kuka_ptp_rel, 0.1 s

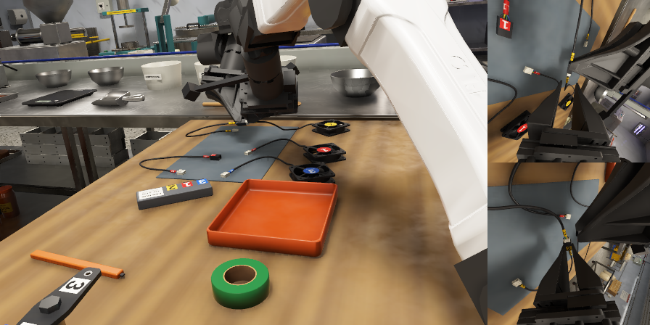R joints -4 56 47 81 44 -16, 503 -217 57, 0 72 -70, -18 69 71, 12. L joints 49 49 62 27 72 -109, 470 -199 72, 18 -69 -70, 18 -68 71, 24. Camera 147 532 275, 40 -84 -35, -91 -40 -9

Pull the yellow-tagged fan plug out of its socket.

R: GRIP(1.8)
L: PTP_REL {A1 0.00, A2 1.51, A3 -1.72, A4 0.28, A5 0.00, A6 0.00}
